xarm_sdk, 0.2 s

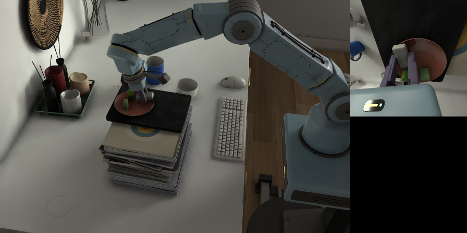R 648 44 964, -23 -14 -96, -11 99 -11, 23. Base. Camera 426 976 1773, 9 -73 -68, -99 -16 3
arm.set_servo_cartesian([648.0, 43.6, 963.8, -173.3, -13.9, -175.3])
arm.set_gripper_position(269)
base.move(0.0, 0.0, 0.0)

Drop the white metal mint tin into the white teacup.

arm.set_servo_cartesian([647.1, 42.2, 991.4, -175.6, -9.7, -175.4])
arm.set_gripper_position(0)
base.move(0.0, 0.1, 0.0)
